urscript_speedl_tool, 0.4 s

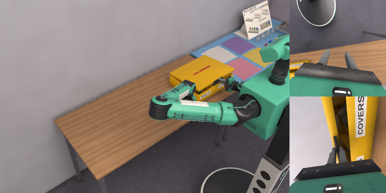R 567 1368 1683, -62 22 75, 14 98 -17, 12. L 240 1264 1244, 0 100 1, -95 0 -30, 51. Base. Camera 1519, -1 67 74, 100 1 0

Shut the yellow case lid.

speedl(in_tool([-0.001, 0.044, -0.001, 0.12, 0.00, 0.01]), a=5) # right
rq_move(233) # right
speedl(in_tool([0.000, 0.000, 0.000, 0.00, 0.00, 0.00]), a=5) # left
rq_move(137) # left
set_base([0.000, 0.000, 0.000])
